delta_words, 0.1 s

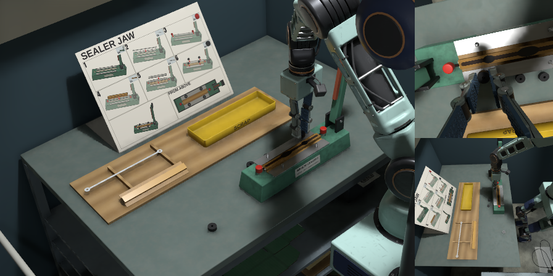R 166 1058 1379, 0 100 1, -74 1 -67, 21. Base. Camera 1151, -5 61 79, 100 8 0

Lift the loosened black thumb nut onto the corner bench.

R right 1 up 1 ccw 27 close 9 B500500500
